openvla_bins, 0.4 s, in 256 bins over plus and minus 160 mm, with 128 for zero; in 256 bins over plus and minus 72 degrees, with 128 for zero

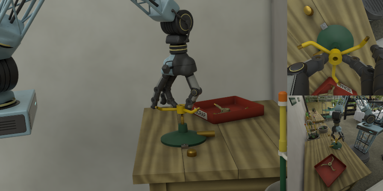R 130 28 1367, 8 97 22, -81 -7 59, 29, tips 0 -27 175, 30 95 177, 0 25 177, -30 95 176. Camera 466, -8 -97 -22

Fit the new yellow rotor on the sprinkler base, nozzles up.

129 139 130 128 128 128 23 128 128 128 128 128 128 128 128 128 128 128 128
